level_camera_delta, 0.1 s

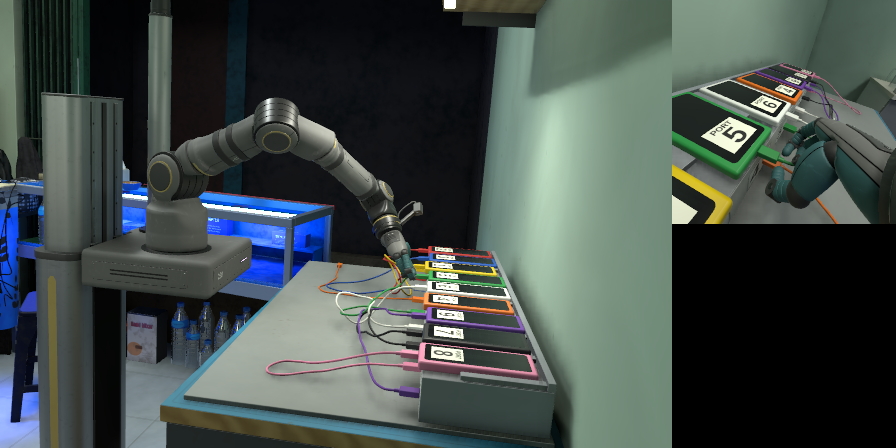R 188 329 1279, 49 87 -8, -17 1 -99, 8, tips 14 25 91, 15 55 92, 5 36 61. Base. Camera 1250, 1 17 99, 100 -6 0

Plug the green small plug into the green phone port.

R499500501500498500500t501500500i500500500m500500500
